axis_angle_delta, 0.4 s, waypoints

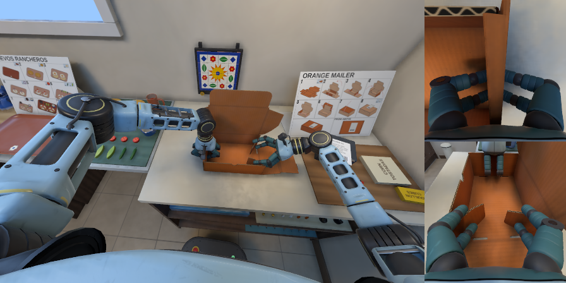R 494 -132 57, 1 86 -51, 100 1 4, 87, tips 19 -52 131, 19 51 131, -19 44 132, -19 -42 132. L 486 88 5, 0 0 -100, -6 100 0, 7, tips 19 12 109, 19 -11 108, -19 -12 109, -19 12 109. Base. Head 8 52. Camera 128 10 579, 61 9 -79, 14 -99 0

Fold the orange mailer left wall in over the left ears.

right position: 0.1 -0.2 -0.3; rotation: 0.98 0.21 -0.02 0.6; gripper: 7.1; thumb: -0.1 0.6 -0.1; index: 0.0 -0.5 -0.1; middle: 0.0 0.2 -0.1; ring: 0.0 -0.4 -0.2
left position: 0.0 0.0 -1.7; rotation: -0.52 -0.07 -0.85 0.2; gripper: 0.5; thumb: 0.0 -0.1 0.0; index: 0.0 0.0 0.1; middle: 0.0 0.0 0.0; ring: 0.0 -0.1 -0.1
base: 0.0 0.0 0.0
head: -0.2 0.0
